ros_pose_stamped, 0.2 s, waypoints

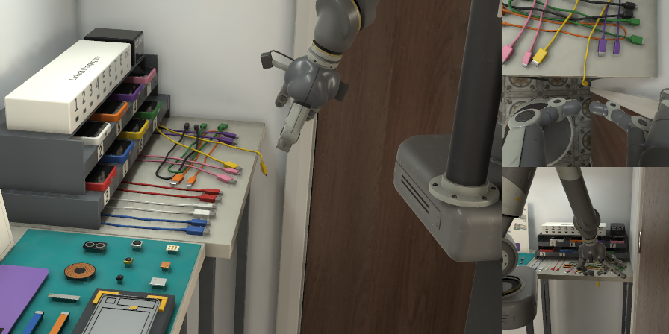R 416 293 881, 20 29 -94, 94 -32 11, 12, tips 0 -19 158, 30 125 157, 0 16 160, -30 122 160. Base. Camera -944 607 1415, 90 -17 -39, -17 -99 4
pose: {position: {x: 0.4161, y: 0.2929, z: 0.8811}, orientation: {x: -0.793, y: -0.582, z: -0.170, w: 0.058}}
gripper: {position: 0.0124}
thumb: {thumb_x: 0.0000, thumb_y: -0.0194, thumb_z: 0.1581}
index: {index_x: 0.0303, index_y: 0.1247, index_z: 0.1569}
middle: {middle_x: 0.0000, middle_y: 0.0163, middle_z: 0.1600}
ring: {ring_x: -0.0303, ring_y: 0.1219, ring_z: 0.1596}
base: {forward: 0.0000, left: 0.0000, turn_left: 0.000}

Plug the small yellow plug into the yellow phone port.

pose: {position: {x: 0.4203, y: 0.3017, z: 0.8847}, orientation: {x: -0.798, y: -0.588, z: -0.131, w: 0.032}}
gripper: {position: 0.0094}
thumb: {thumb_x: 0.0000, thumb_y: -0.0184, thumb_z: 0.1571}
index: {index_x: 0.0303, index_y: 0.1238, index_z: 0.1579}
middle: {middle_x: 0.0000, middle_y: 0.0123, middle_z: 0.1590}
ring: {ring_x: -0.0303, ring_y: 0.1244, ring_z: 0.1571}
